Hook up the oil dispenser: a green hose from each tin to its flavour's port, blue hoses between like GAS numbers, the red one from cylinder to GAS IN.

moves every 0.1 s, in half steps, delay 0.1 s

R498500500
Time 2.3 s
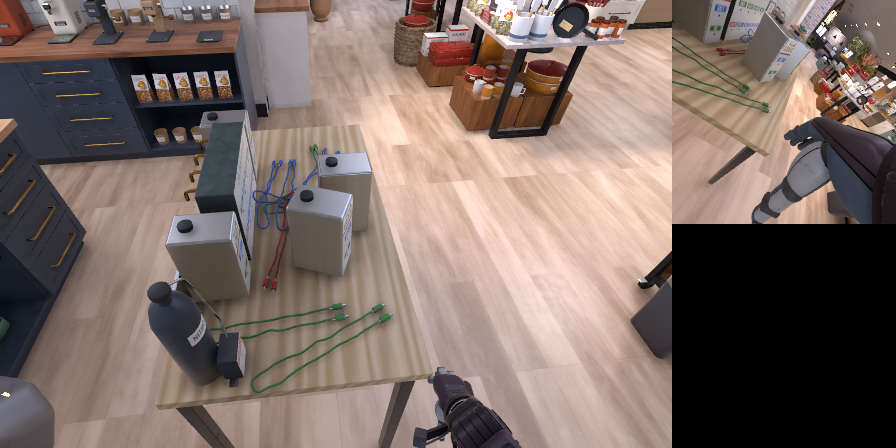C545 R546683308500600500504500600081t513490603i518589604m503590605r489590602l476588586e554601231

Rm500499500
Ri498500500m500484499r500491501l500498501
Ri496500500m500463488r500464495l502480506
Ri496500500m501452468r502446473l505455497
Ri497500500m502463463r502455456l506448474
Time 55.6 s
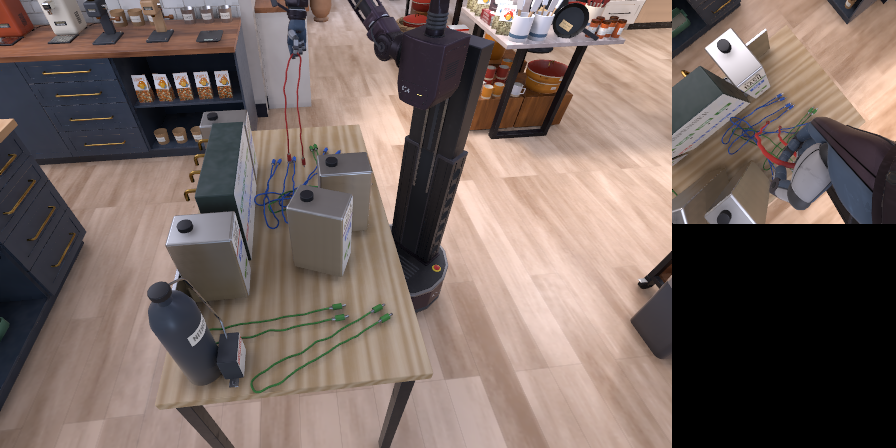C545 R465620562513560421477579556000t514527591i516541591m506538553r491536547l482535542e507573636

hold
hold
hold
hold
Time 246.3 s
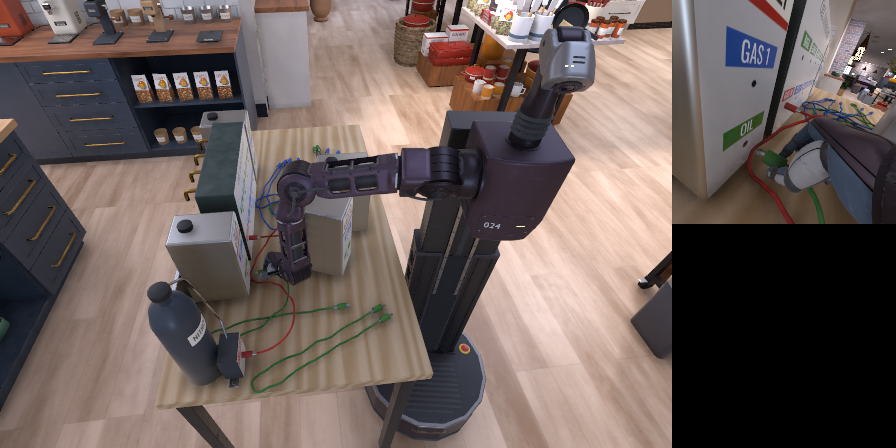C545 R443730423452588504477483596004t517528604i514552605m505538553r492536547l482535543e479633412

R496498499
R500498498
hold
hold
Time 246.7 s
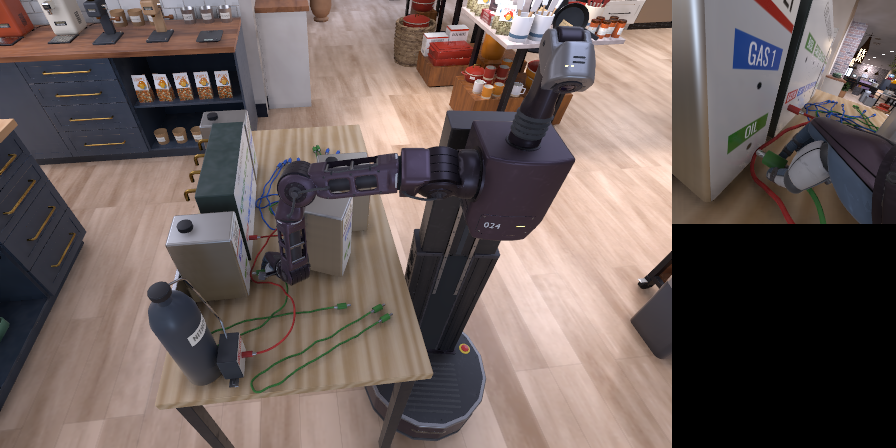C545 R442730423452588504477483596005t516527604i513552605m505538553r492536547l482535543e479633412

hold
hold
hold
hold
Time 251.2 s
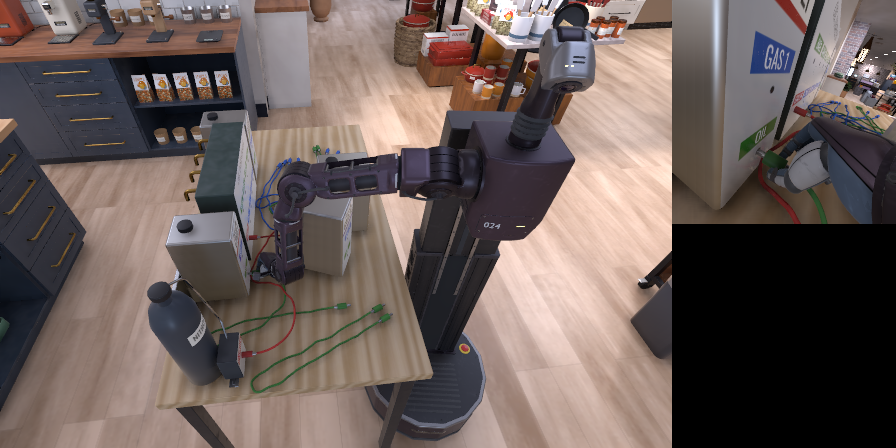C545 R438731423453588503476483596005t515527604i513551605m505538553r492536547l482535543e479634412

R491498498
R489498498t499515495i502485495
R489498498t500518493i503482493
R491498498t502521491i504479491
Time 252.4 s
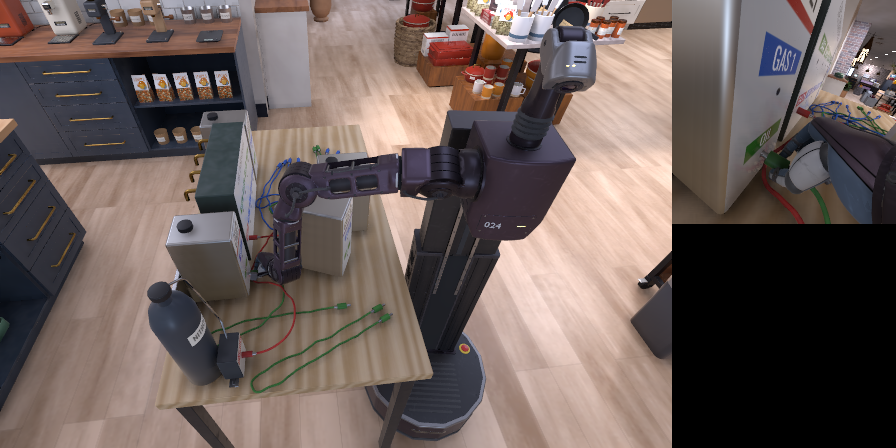C545 R437731422453588503476484596004t513528604i513551605m505538553r492536547l482535543e479634413

R497494493
R491496494
R487496494
R487496494
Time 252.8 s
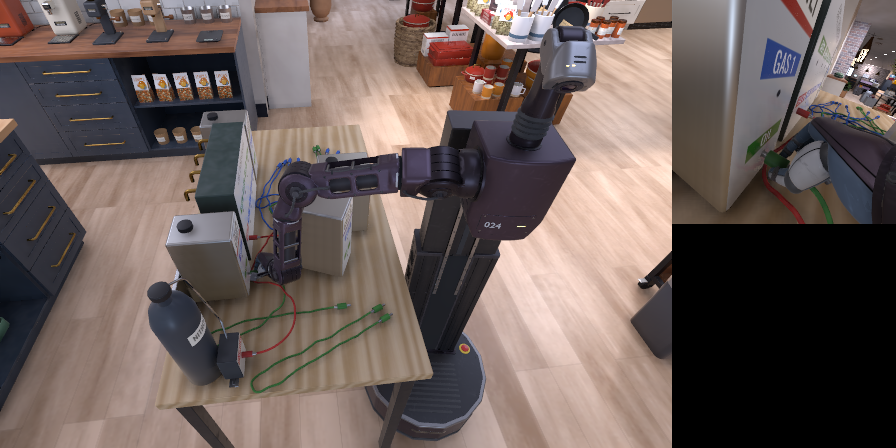C545 R437730422453588504476484596004t515528604i513551605m505538553r492536547l482535543e479634412

hold
hold
R499498496t503522491i504479491
R504498497t501508498i501492498
R504498497t500499500i500501500
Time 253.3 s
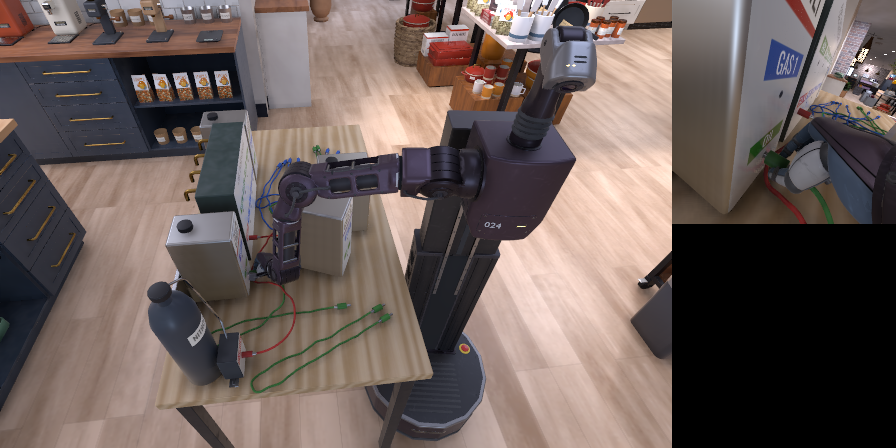C545 R436730422453588503476484596004t514528604i513551605m505538553r492536547l482535543e479634412

R504498497t499497500i500503500
Rt499495500i500504500
Rt499492500i500507500m500499504r500498502l500500502
Rt499494500i500507500r500497503l500499503
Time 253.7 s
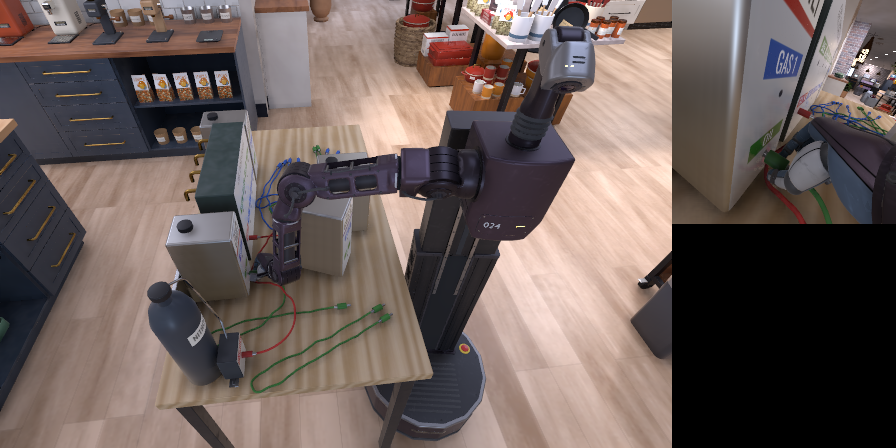C545 R436730422453588503476483596009t514525604i513555605m505538553r492536547l482535543e479634412

Ri500503500m500500505r500498505l500498505
Rt499499500m500500505l500499503
Rm500500505
Ri500499500m500500504r500500502l500500501
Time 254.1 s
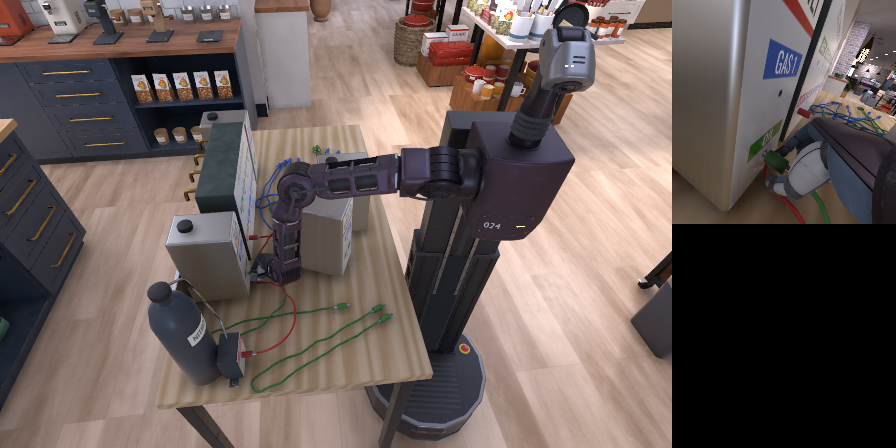C545 R436730422453588503476483596017t513519604i513560605m505537558r492534552l482533547e479634412

R508498500500504502500l500500501
R516496499499510506500r500500502
R522496498499516506500m500500501r500500502l501500501
R524496499500518508500l501500501
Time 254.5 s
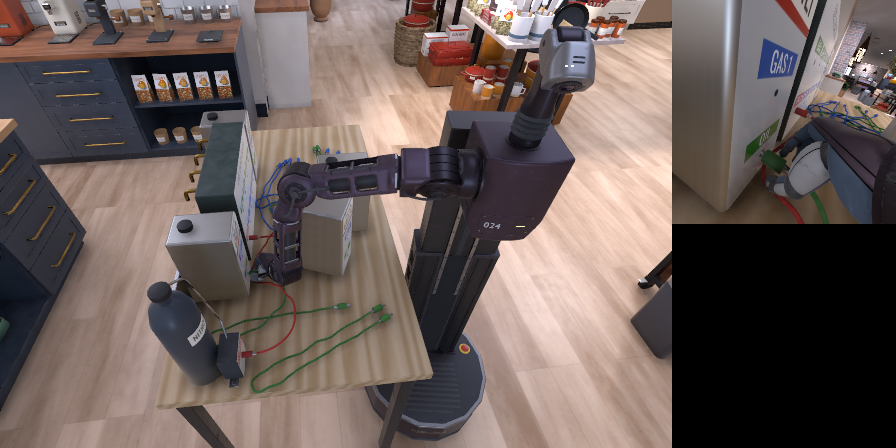C545 R438730422451587505479483596016t513519605i513559605m505537562r492534553l481533548e479634412

R520498500499514506500l500500501
R512498498r500500501l500500501
hold
hold
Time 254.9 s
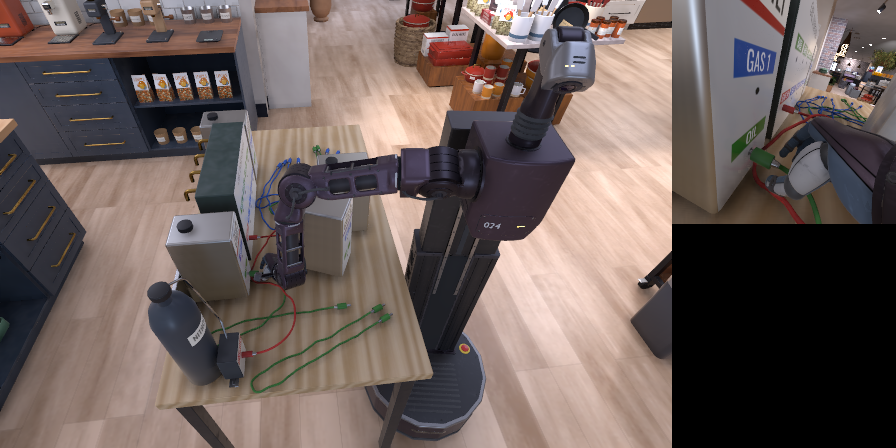C545 R441730422449585509489483598016t513519605i513559605m505537562r492534555l482533549e479635412

hold
R500500502l500500501
Rt500505500i500496500
R500500502
Rt500505500i500496500
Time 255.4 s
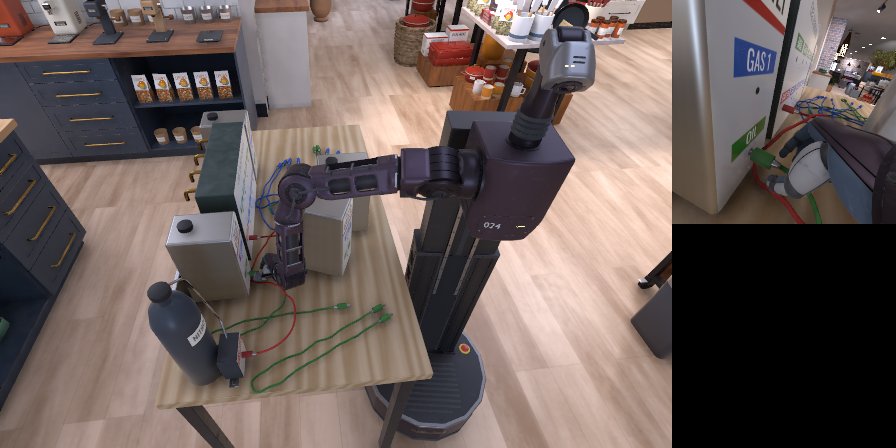C545 R441730422449585509489483598014t513521605i513558605m505537562r492534556l482533550e479635412

Rt500504500i500496500
Rt500504500i500496500
Rt500504500i500496500
Rt500504500i500495500
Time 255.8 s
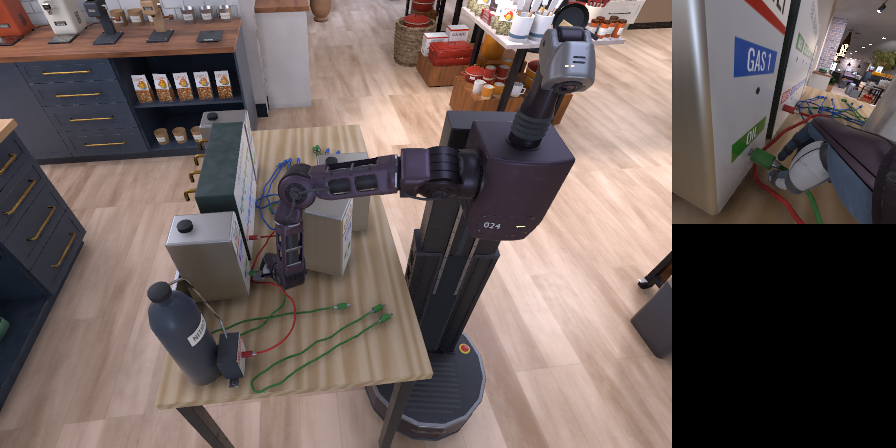C545 R441730422449585509489483598006t513526605i513553605m505537562r492534556l482533550e479635412

Rt499504500i500495500
Rt500505500i501495500
Rt500505500i501495500
Rt500500499
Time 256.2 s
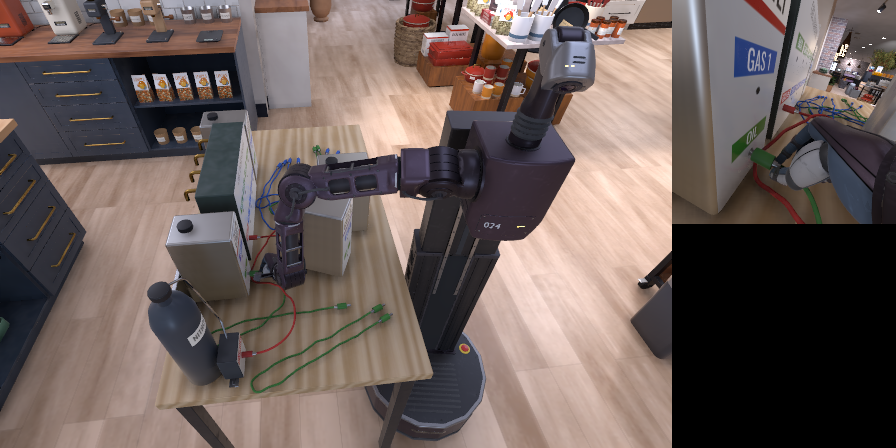C545 R441730422449585509489483598000t512530605i513548606m505537562r492534556l482533550e479635412

Rt501513496i502488496m500500499r500500499l501500499
Rt503525489i504476488m500500497r500500497l501500498
Rt504533484i506470482
Rm500500497l500500498
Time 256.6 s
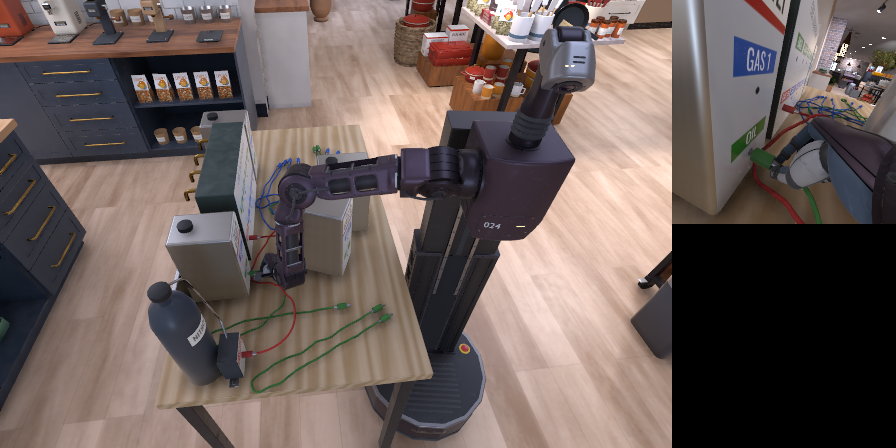C545 R441730422449585509489483598000t513531605i514546606m505537561r492534554l482533549e479635412

R498500498m500500497r500500498l500500498
R495500497r500500498
Rm500500497r500500498l501500498
Rr500500498
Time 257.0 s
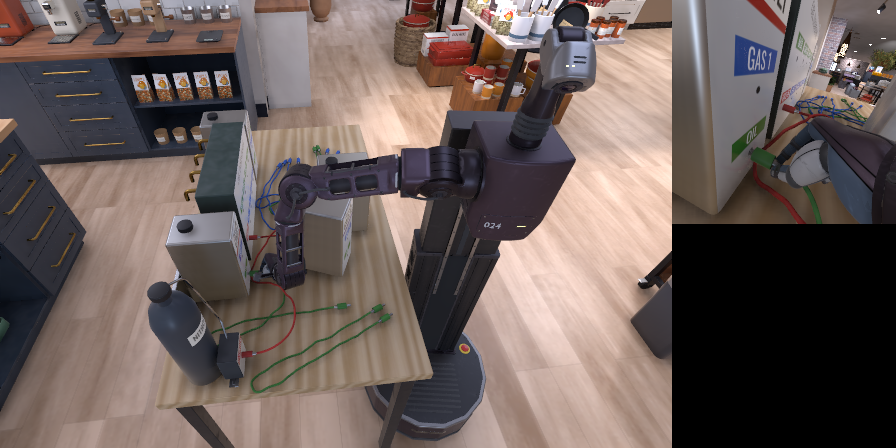C545 R441730422449586509489483598000t513532605i514546606m505537557r492533552l482533547e479635413

hold
Rm500500498r500500498l500500498
hold
R496498499
R492496500m500501498r500501499l500501499
R490496500
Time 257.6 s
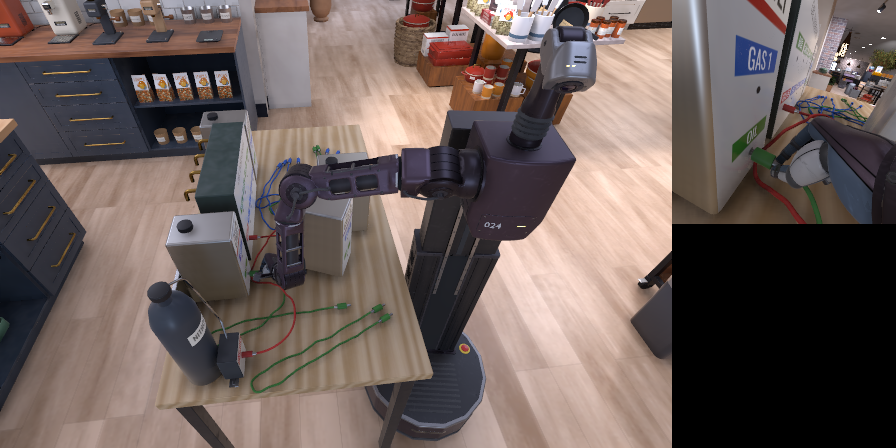C545 R441730422449586509489483598000t513532605i514546606m506537554r492533549l482533544e479635413

R487496498
R485496497500500502500
R485498495t505531484r499501499l500501499
R482498493
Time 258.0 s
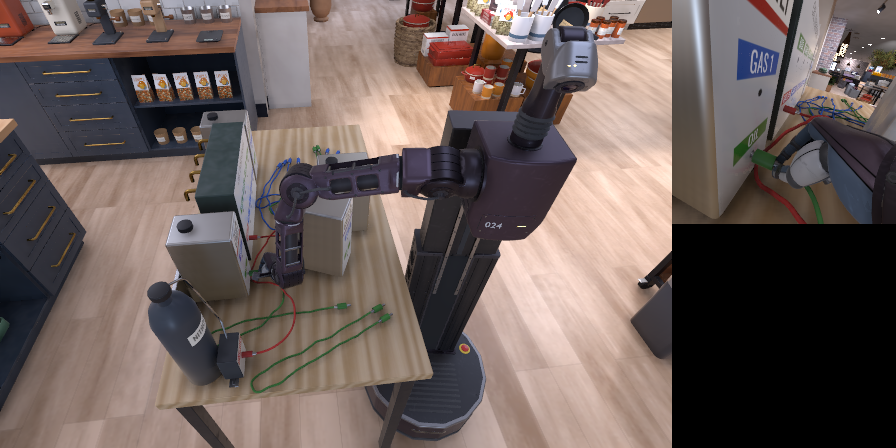C545 R440729423449586509489483598000t510532604i513547606m506538553r492534548l482534544e479635413

R482500491
R480498490
R479498488i507469482r500501499
hold
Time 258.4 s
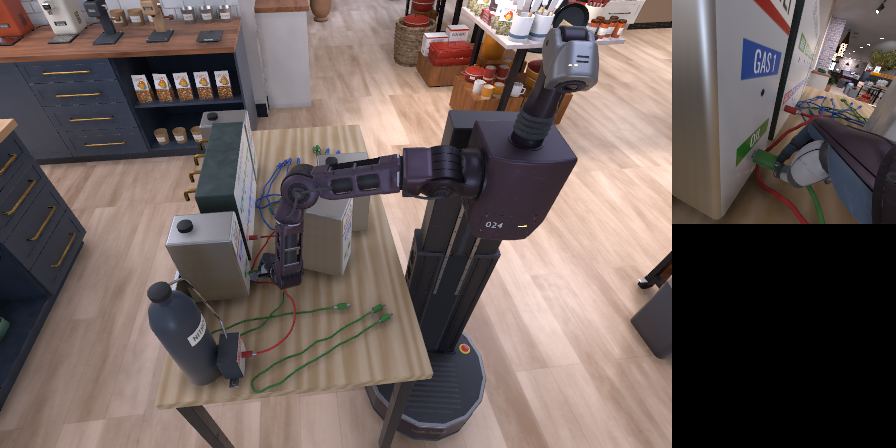C545 R439730422449586509490483598000t509534604i513548606m506538553r491535547l482535543e479636413

hold
hold
R495500495
R504500497
R510500500
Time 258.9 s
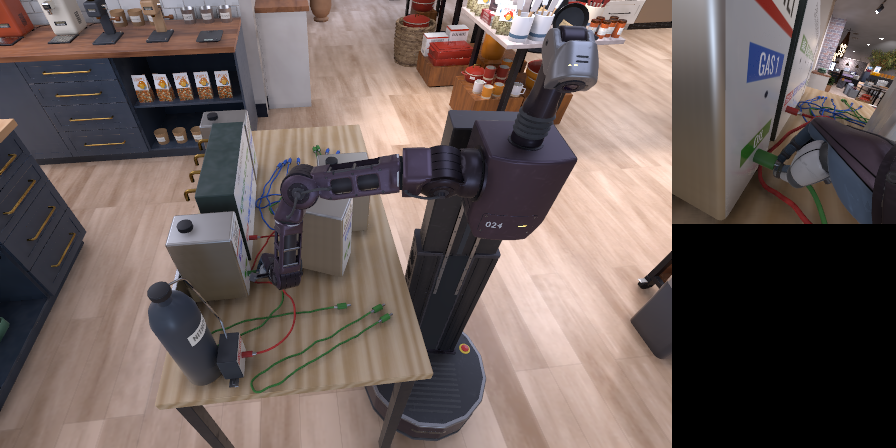C545 R439729422449585510490483598000t509534604i513548606m506538553r491536547l482535543e479636413

R515498501
R511498502
R504498501
R500498500
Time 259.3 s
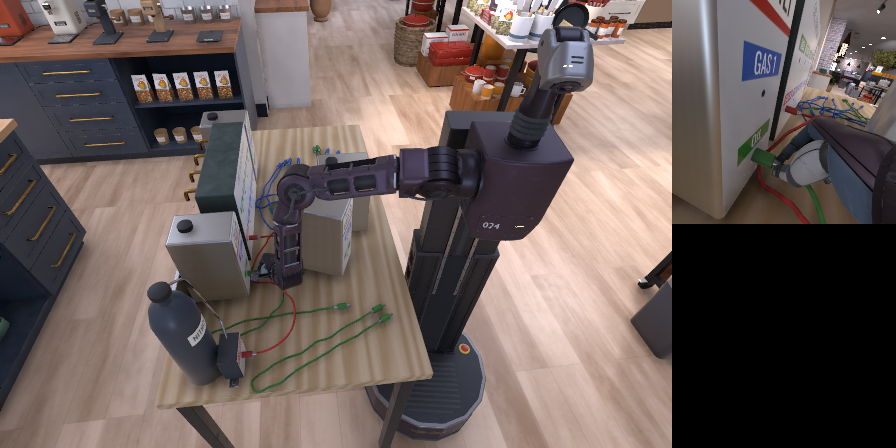C545 R439730422448585509489483598000t511533604i513548606m506538553r491536547l482535543e479635412

R498498498t506529484
Rt504520490i504478489m500500501r500500501l500500501
R500498500t503502498i501496497m500499503r500499505l500499503
R502498500t502488500i499509499m500499508r500497506l501497505
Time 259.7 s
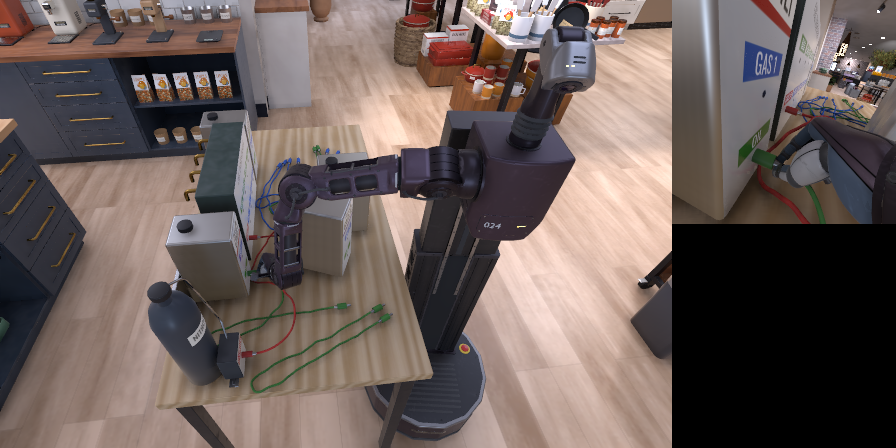C545 R439729422449585509489483598000t511533604i513548606m506538553r491536547l482535543e479635412

R504498499t502487500i499512499m500499505r500499507l501498506
R506498499t502486501i499513500
R508498500t500493500i499507500m500500502
R508494498t500498500i500501500r500500501l500500501
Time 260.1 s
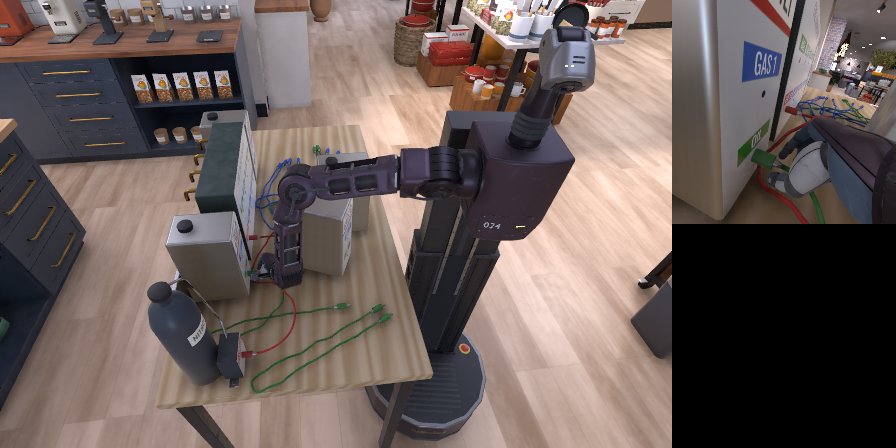C545 R439729422448585509489483598014t513521604i513558605m506537559r492534554l482533549e479635412

R508490498t500501500m500500503
R509482496
R515476495498502500500
R524470495496508501500
